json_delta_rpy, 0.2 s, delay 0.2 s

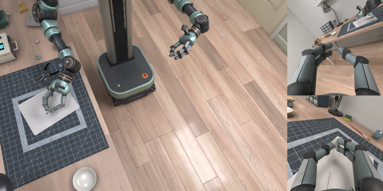R 453 -554 70, 60 -72 -35, -65 -70 30, 5, tips 0 -11 145, 12 11 146, -12 10 145. L 476 88 183, 41 -90 -14, -79 -27 -55, 13, tips 0 15 146, 12 -15 147, -12 -15 147. Camera 995 -356 1027, -40 22 -89, 42 91 4

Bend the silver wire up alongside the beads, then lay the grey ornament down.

{"right": {"position": {"x": 0.3, "y": -0.6, "z": -14.6}, "grip": 0.00}}
